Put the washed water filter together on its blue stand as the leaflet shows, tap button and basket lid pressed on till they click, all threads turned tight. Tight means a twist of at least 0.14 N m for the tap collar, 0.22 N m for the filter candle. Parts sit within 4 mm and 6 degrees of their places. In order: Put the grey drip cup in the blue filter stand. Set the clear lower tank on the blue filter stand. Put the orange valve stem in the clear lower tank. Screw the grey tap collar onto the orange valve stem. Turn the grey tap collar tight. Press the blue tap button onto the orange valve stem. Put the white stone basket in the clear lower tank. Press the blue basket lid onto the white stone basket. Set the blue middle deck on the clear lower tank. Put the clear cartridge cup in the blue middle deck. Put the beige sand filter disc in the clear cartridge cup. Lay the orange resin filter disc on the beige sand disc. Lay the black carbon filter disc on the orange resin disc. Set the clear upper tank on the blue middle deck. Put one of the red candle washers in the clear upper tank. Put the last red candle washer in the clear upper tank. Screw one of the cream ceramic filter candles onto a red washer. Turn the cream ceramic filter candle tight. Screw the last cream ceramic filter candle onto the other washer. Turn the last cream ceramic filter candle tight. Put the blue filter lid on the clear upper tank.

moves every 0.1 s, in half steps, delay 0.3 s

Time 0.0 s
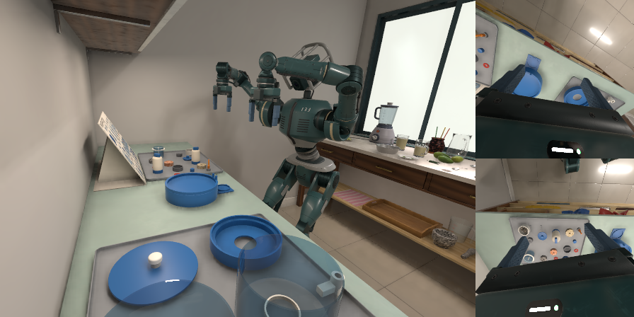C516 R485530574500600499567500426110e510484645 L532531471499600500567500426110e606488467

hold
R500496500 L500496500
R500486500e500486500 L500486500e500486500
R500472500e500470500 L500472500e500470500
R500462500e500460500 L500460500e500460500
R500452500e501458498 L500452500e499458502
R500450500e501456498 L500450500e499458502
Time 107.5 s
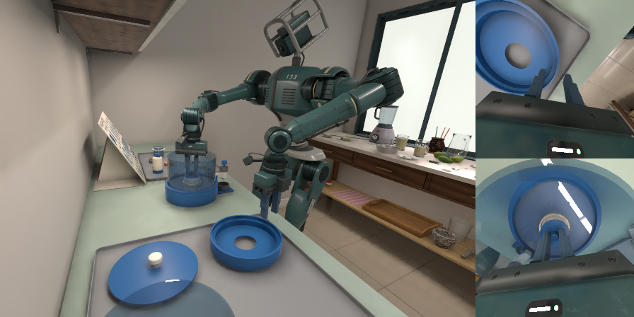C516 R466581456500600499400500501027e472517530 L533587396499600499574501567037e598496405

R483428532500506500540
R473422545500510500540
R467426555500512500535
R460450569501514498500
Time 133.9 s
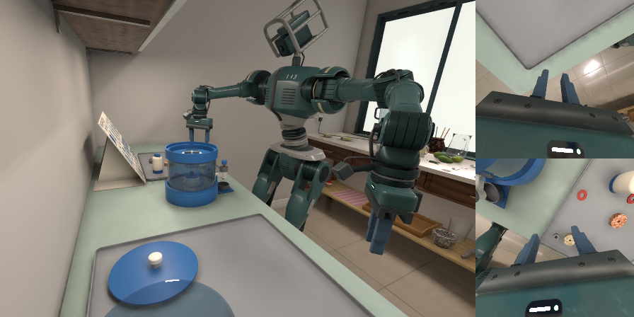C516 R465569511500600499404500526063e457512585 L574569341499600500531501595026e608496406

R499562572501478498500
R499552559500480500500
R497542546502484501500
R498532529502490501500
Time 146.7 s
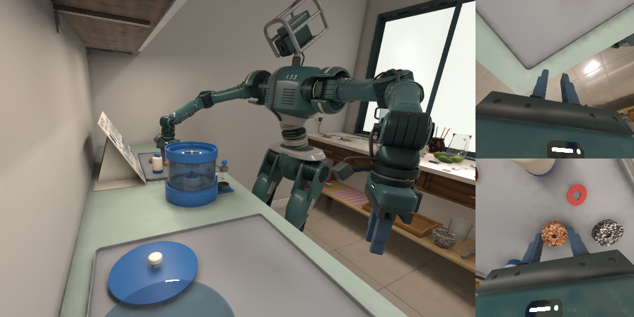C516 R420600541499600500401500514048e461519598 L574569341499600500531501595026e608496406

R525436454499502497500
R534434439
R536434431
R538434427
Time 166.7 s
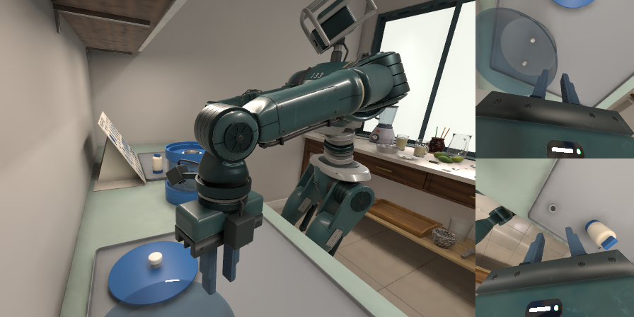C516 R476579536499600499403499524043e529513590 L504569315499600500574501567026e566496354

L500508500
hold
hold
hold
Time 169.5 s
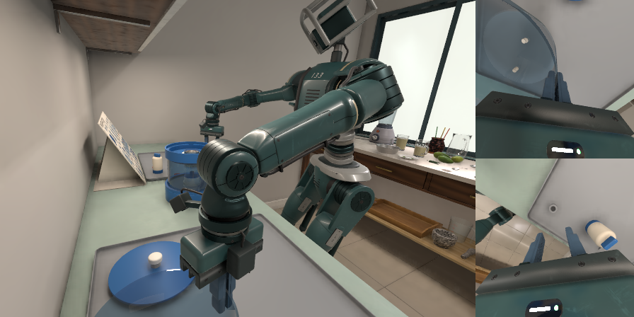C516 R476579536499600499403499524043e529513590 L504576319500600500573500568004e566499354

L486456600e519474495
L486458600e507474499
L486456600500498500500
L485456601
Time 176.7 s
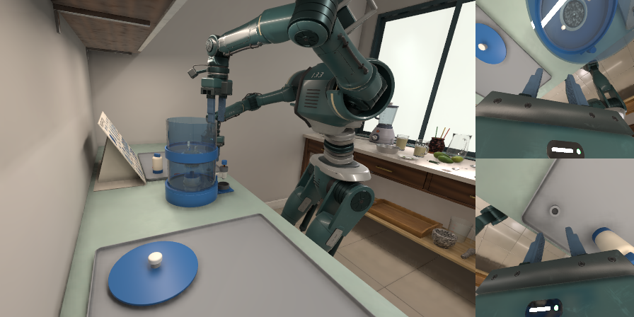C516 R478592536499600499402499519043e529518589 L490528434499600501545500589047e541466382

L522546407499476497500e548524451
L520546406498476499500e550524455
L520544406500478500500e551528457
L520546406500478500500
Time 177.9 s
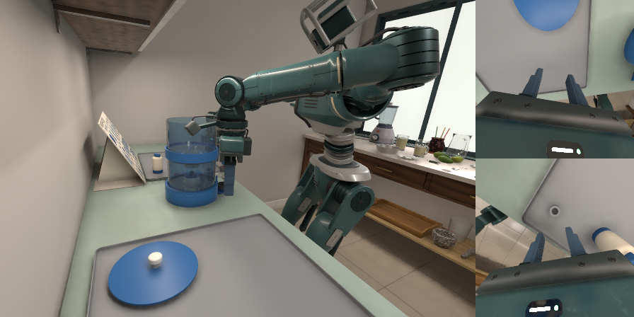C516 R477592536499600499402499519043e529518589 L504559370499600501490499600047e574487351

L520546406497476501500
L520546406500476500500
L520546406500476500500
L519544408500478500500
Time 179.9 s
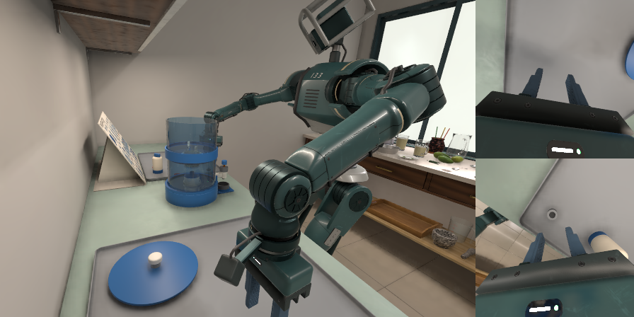C516 R474592535499600499401499513043e523518590 L523586317498600500443499582047e581500354

B504468546
B505466549
L497500501 B505465551
B505465551
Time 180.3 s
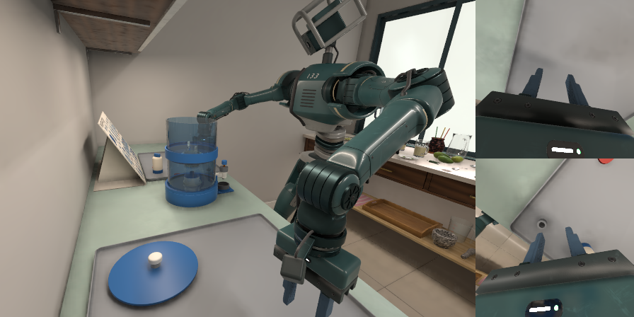C516 R466592531499600499400499502043e511518591 L539586320498600500434499575047e591500361

B504465550
B504466549
B504469545
B504472541
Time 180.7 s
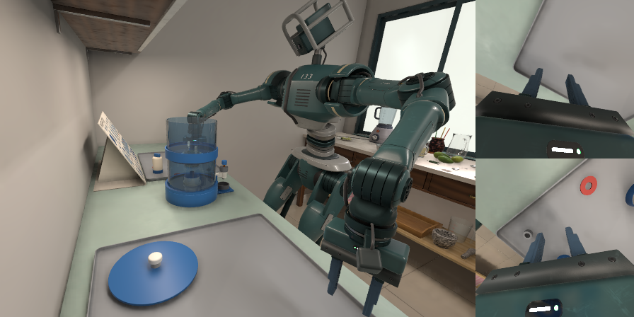C516 R456592524499600499401499487043e491518590 L561586327498600500423499564047e606500376

B503475537
B503478531
B502483524
B501488517
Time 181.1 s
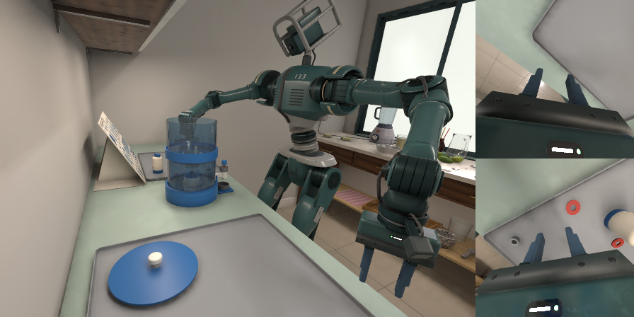C516 R448592516500600499404499473043e473518587 L579586336498600500415499553047e617500391

B500493510
hold
hold
hold
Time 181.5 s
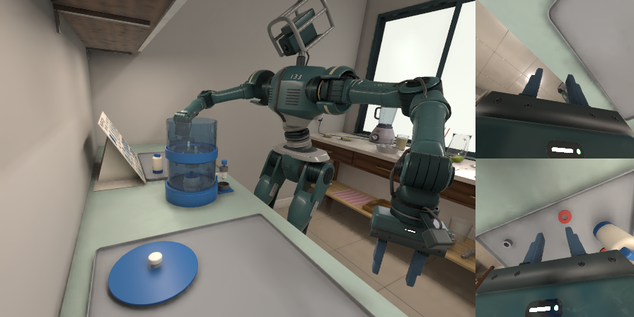C516 R444592513500600499406499467043e463518584 L587586341498600500412499547047e622500400

hold
hold
R491506488500498500500
R484512475500496500500
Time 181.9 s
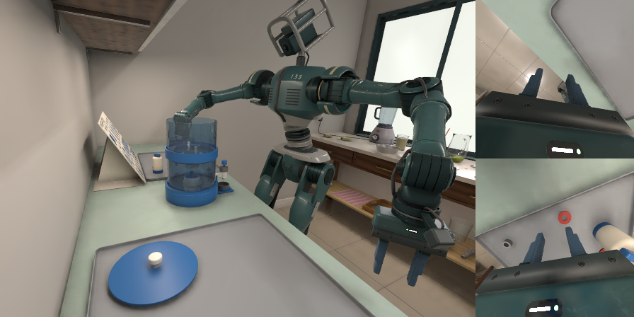C516 R444592512500600499406499467043e462518584 L587586341498600500412499547047e623500401

R481514471500494500500
R482516474
R489516483500498500500
R495516493
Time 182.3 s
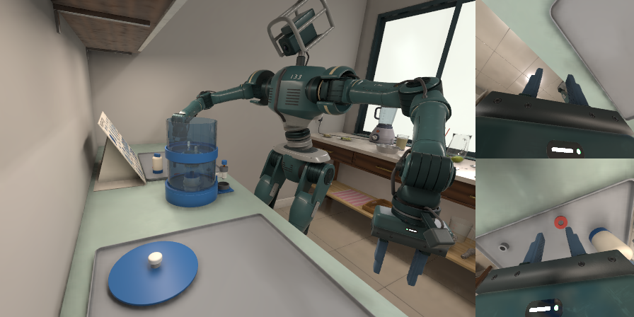C516 R442593509500600499407499464043e462519580 L587586341499600500412499547047e623500401

R498512499
R498508499
hold
R500502500
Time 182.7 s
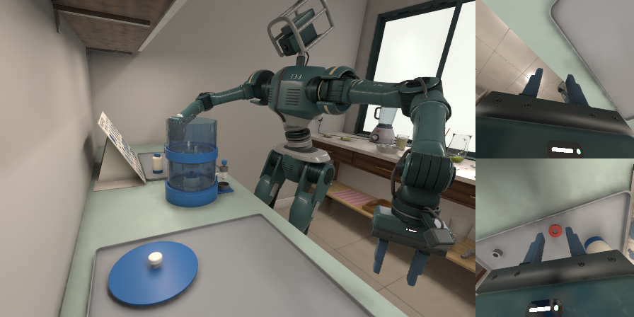C516 R440597506500600499407500463043e462521575 L587586341498600500412499547047e623500401

hold
hold
hold
R502514501
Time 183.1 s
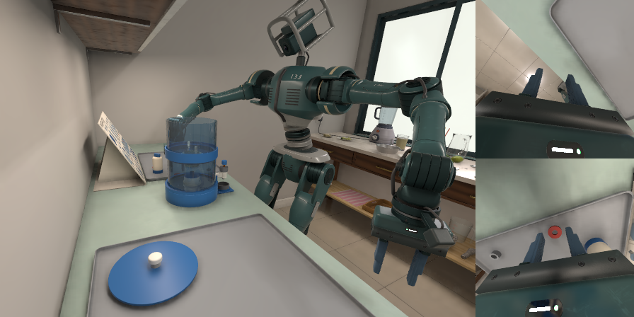C516 R439598506500600499407499463043e462521575 L587586341498600500412499547047e623500401

R502526501
R502526501
R501516498
R500508500
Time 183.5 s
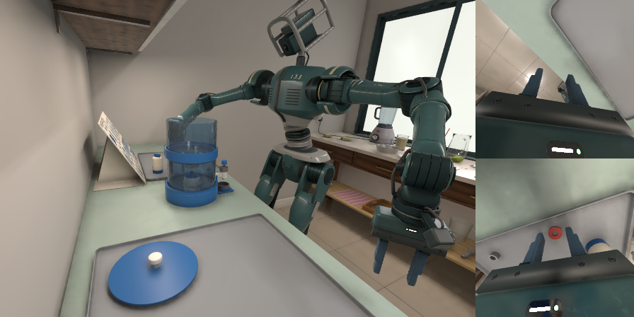C516 R440601506500600499407500463043e462523574 L587586341498600500412499547047e623500401

hold
hold
R500502500502500501460
R500502500502500501460
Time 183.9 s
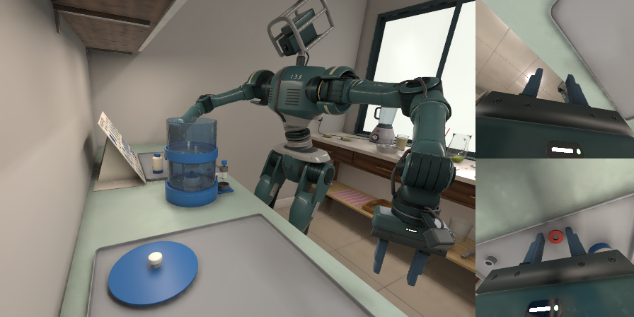C516 R440603506500600499407499463043e463524574 L587586341498600500412499547047e623500401

R500502500500500500460
hold
hold
hold
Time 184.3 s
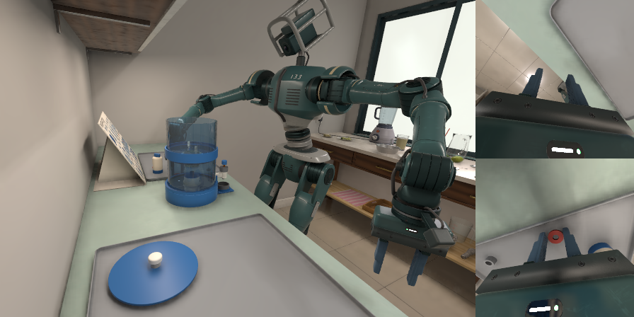C516 R440603506499600500407499463030e463523574 L587586341498600500412499547047e623500401

hold
hold
R500482500
R500458500
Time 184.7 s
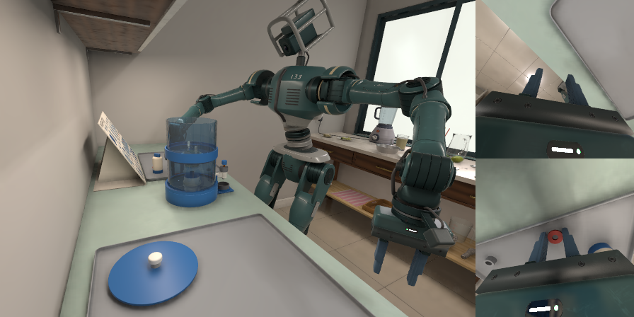C516 R440603506499600499407499463029e463523574 L587586341498600500412499547047e623500401

R500432500
R500416500
R500406500
R500402500
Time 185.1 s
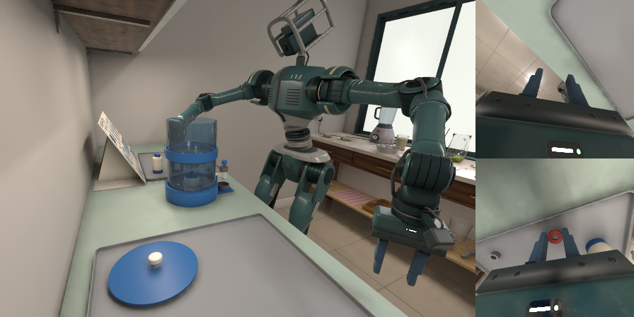C516 R440597506499600499407499463029e462522575 L587586341499600500412499547047e623500401

R500398500
R501398498
R508404486500498500500
R516410470
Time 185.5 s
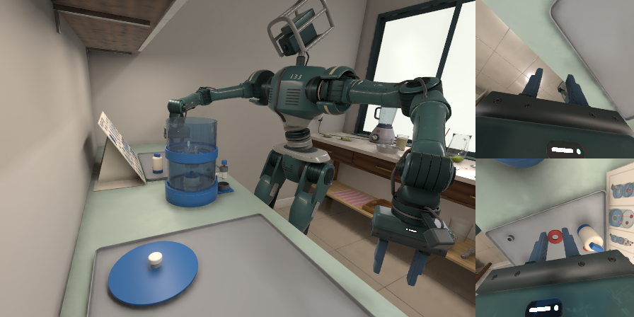C516 R440575506499600499407499463029e460514578 L587586341498600500412499547047e623500401

R524414456500496500500
R527418447500494500500
R528420445501494498500e496462445
R529420443500496500500e498460442
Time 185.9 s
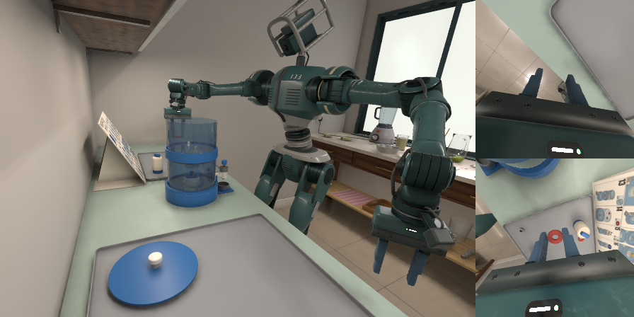C516 R443551500499600499408499461029e459504574 L587586341499600500412499547047e623500401

R531420444500496500500e503460440
R532424442500494500500e508450440
R537442433500494500500e513446434
R541464422498492499500
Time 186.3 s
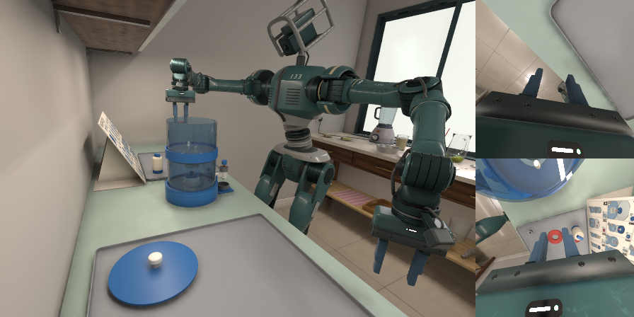C516 R450533488500600499410499457029e458495561 L587586341498600500412499547047e622500401

R544494417500492500500
R540524424500494500500
R525558450499496502500
R510580478
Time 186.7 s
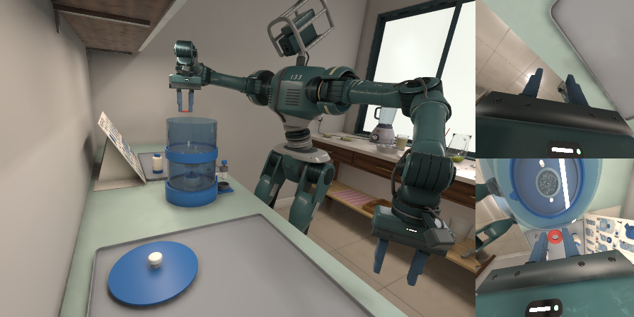C516 R458525474500600499412500453029e461488549 L587586341498600500412499547047e623500401

R503578495
R500562500
R500542500
R500530500
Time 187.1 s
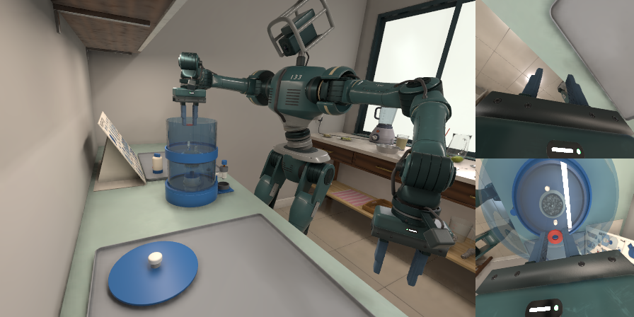C516 R463538464499600499413499451029e464492539 L587586341498600500412499547047e623500401

R499518502
R500512500
hold
hold
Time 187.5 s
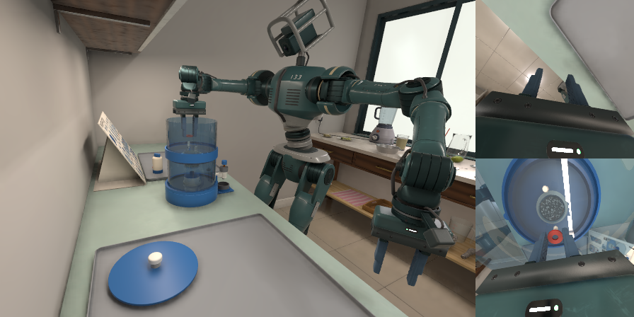C516 R462547464499600499413499451029e463498540 L587586341498600500412499547047e623500401

hold
hold
hold
R500502500
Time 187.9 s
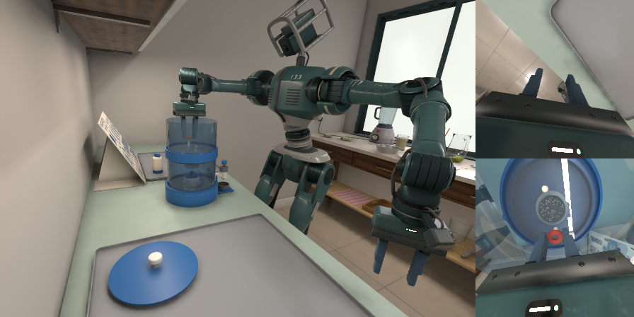C516 R463548464499600499413499451029e463498540 L587586341498600500412499547047e623500401

R498506499
R498508499503500499500
R499510497
R501510498
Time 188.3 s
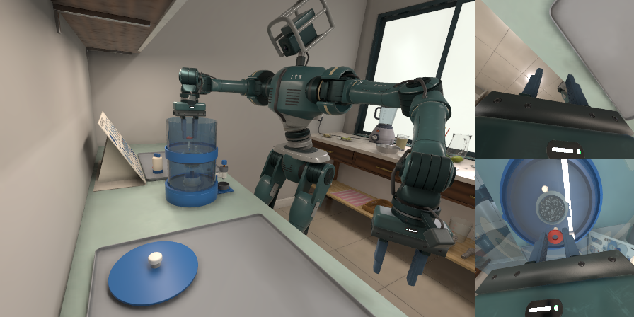C516 R462548464499600499413499451029e463499540 L587586341498600500412499547047e623500401

R500510500
R499510502
R499510502
R500510500
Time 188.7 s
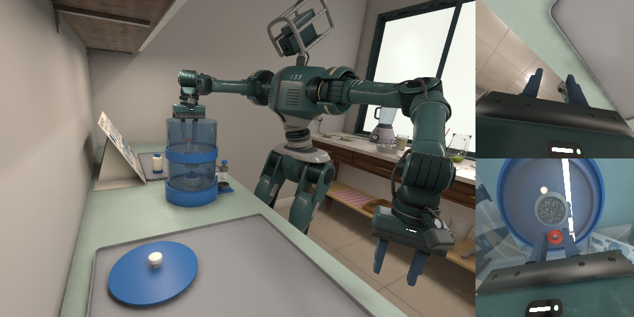C516 R462551464500600500413500451029e464500539 L587586341498600500412499547047e623500401

R500510500
R500510500
R500510500
R500508500
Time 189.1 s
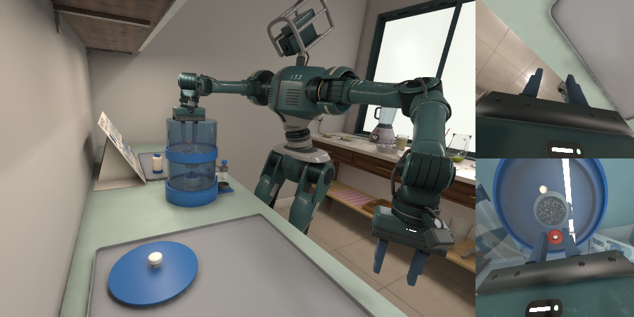C516 R462552464500600500413500451029e464500539 L587586341498600500412499547047e623500401

R500508500
R500508500
hold
hold
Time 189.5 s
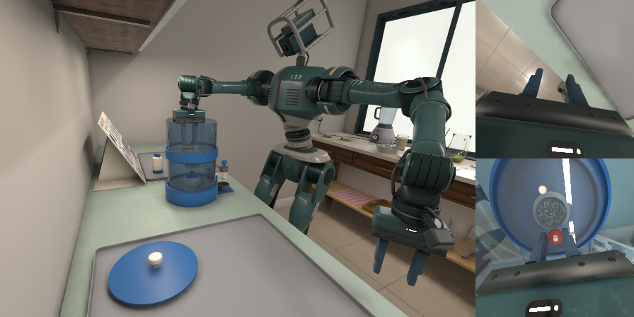C516 R462555464500600500413500451029e464502539 L587586341498600500412499547047e623500401

hold
R500500500500500500510
hold
hold
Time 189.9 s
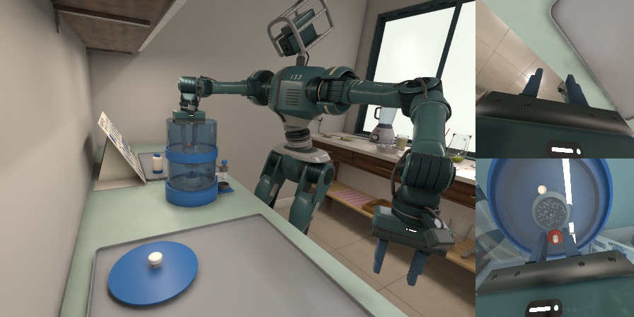C516 R462555464500600500413500451029e464502539 L587586341498600500412499547047e623500401

hold
R500488500
R500466500
R500440500
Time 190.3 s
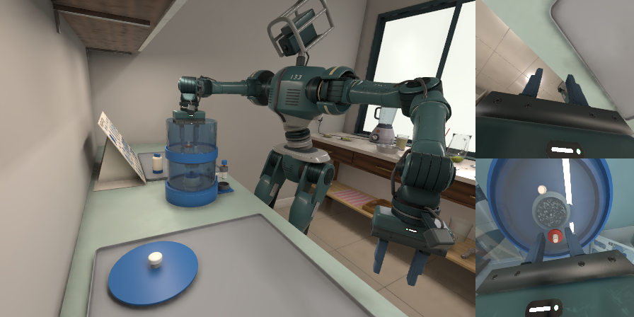C516 R462555464500600500413500451039e464502539 L587586341498600500412499547047e623500401

R500418500
R496404503500500500503
R492400510498502499500
R477416529498506499500
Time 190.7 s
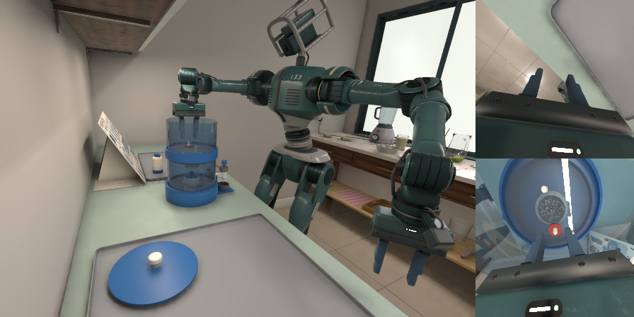C516 R462543464500600500413500451039e464496539 L587586341498600500412499547047e623500401

R453448556500512500500
R437484573500514500500
R434514578501516498500
R437540573501516498500
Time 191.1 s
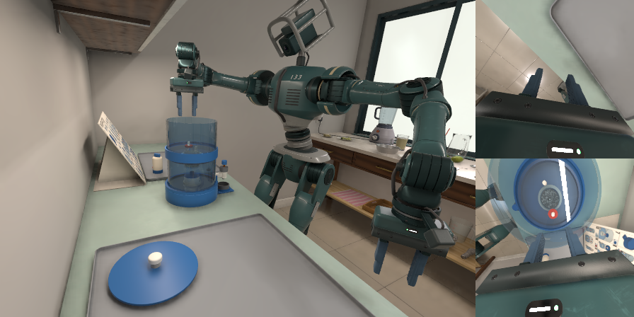C516 R457525471500600499411499455042e462488544 L588586341498600500412499547047e623500401

R442560568500514500500
R444568565500514500500
R447570562500514500500
R447570562500512500500
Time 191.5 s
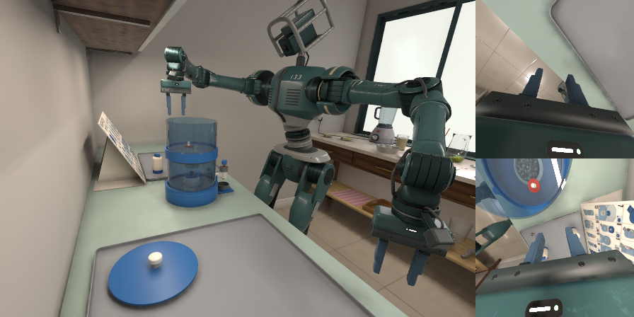C516 R444531485500600499406500465042e459491556 L587586341498600500412499547047e623500401

R447570562500512500500
R445570563502514501500
R446570564502514501500
R447570562499514502500
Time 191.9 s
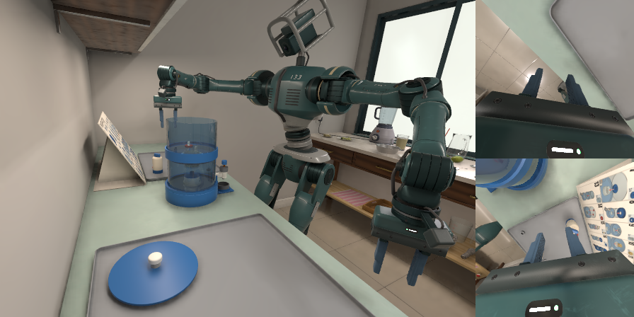C516 R431549501500600498403500476042e458500571 L587586341498600500412499547047e623500401

R447570562499512502500
R447572562500512500500
R446572561500514500500
R450574557500514500500
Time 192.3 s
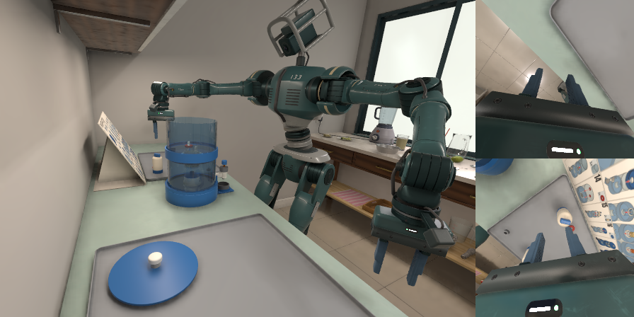C516 R420562513500600499401500485042e459504577 L587586341498600500412499547047e623500401

R459580550500512500500
R470582534
R485576515501502503500
R496560503
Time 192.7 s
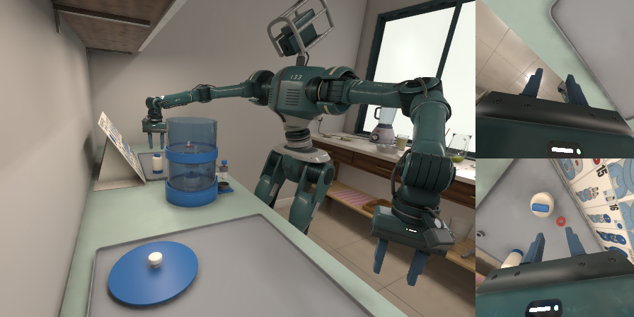C516 R408582528501600499400501496042e460512580 L587586341498600500412499547047e623500401

R500542500
R500526500
R501516498
R501508498
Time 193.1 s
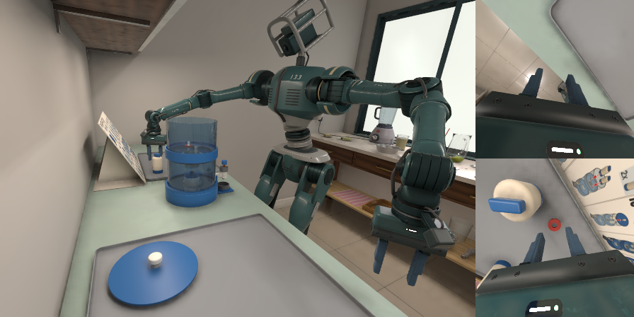C516 R406594530500600499400500497042e461517577 L587586341498600500412499547047e623500401

hold
R500500500
hold
hold
